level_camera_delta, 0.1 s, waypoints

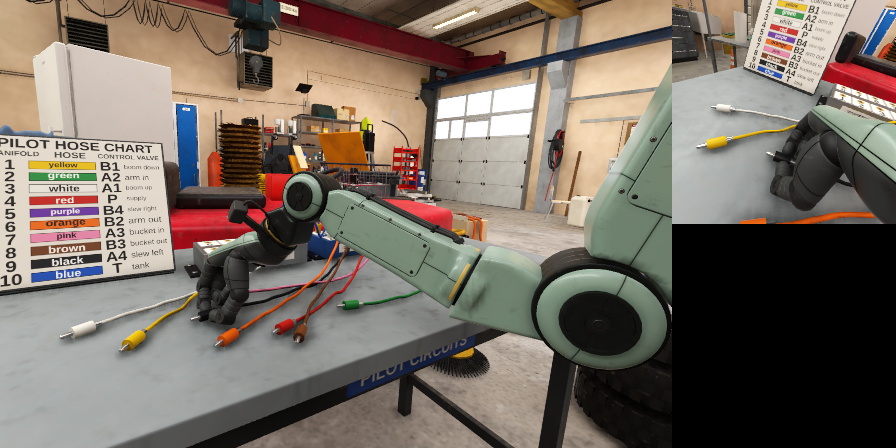R -193 253 501, -29 92 -26, -67 0 74, 4, tips 23 38 128, 24 70 131, 8 52 90, -13 48 79. Camera 1100, 1 18 98, 100 -4 0

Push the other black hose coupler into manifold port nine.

R501502499500499500496t502520490i504481488m500500496r500500496
